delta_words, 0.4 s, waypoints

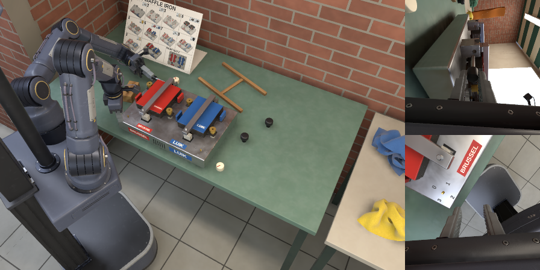R -346 1109 970, 0 100 0, 11 0 -99, 36. L -252 1174 1266, 70 6 -71, -7 -99 -15, 18. Base. Camera 2096, -1 79 61, 100 1 0

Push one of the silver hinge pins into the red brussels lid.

R right 0 tipaway 0 L right 27 up 1 near 14 cw 1 close 18 B500500500
